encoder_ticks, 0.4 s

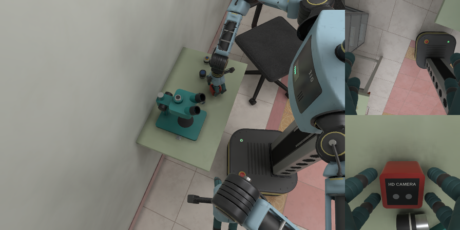R joints 76 49 -125 106 62 -51 -47, 360 -223 43, 0 0 -100, -46 89 0, 60, tips 19 -38 130, 19 38 131, -19 38 131, -19 -38 131. L joints 43 87 -15 118 -78 115 -58, 353 390 446, 0 0 -100, 0 -100 0, 112, tips 19 66 131, 19 -66 131, -19 -66 131, -19 66 131. Torso joints 782. Base. Camera 421 436 1124, 13 -41 -90, -99 -10 -10
2909,2608,630,3259,2759,1467,1511,60,19,-38,130,19,38,131,-19,38,131,-19,-38,131,2535,3042,1872,3389,1159,3355,1386,112,19,66,131,19,-66,131,-19,-66,131,-19,66,131,782,0,0,2048

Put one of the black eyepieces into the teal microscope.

2947,2623,690,3248,2925,1396,1542,60,19,-38,130,19,38,131,-19,39,131,-19,-39,131,2535,3040,1872,3388,1157,3357,1386,112,19,66,131,19,-66,131,-19,-66,131,-19,66,131,782,0,0,2048
